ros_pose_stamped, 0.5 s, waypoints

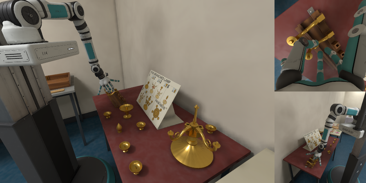R 193 536 85, 28 28 -92, 57 -82 -8, 26, tips 0 -21 146, 113 -37 129, 13 17 147, -12 16 146, -113 -37 129. Base. Camera 629 -553 544, -15 91 -40, 99 14 -7
pose: {position: {x: 0.1930, y: 0.5356, z: 0.0851}, orientation: {x: -0.936, y: -0.288, z: -0.178, w: 0.096}}
gripper: {position: 0.0260}
thumb: {thumb_x: 0.0000, thumb_y: -0.0213, thumb_z: 0.1462}
index: {index_x: 0.1132, index_y: -0.0369, index_z: 0.1288}
middle: {middle_x: 0.0127, middle_y: 0.0174, middle_z: 0.1466}
ring: {ring_x: -0.0120, ring_y: 0.0163, ring_z: 0.1462}
little: {little_x: -0.1131, little_y: -0.0371, little_z: 0.1288}
base: {forward: 0.0000, left: 0.0000, turn_left: 0.000}

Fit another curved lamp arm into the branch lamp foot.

pose: {position: {x: 0.2050, y: 0.5461, z: 0.0489}, orientation: {x: -0.937, y: -0.283, z: -0.182, w: 0.097}}
gripper: {position: 0.0267}
thumb: {thumb_x: 0.0000, thumb_y: -0.0211, thumb_z: 0.1462}
index: {index_x: 0.1131, index_y: -0.0364, index_z: 0.1289}
middle: {middle_x: 0.0127, middle_y: 0.0173, middle_z: 0.1466}
ring: {ring_x: -0.0129, ring_y: 0.0166, ring_z: 0.1459}
little: {little_x: -0.1132, little_y: -0.0371, little_z: 0.1289}
base: {forward: 0.0002, left: -0.0001, turn_left: 0.000}
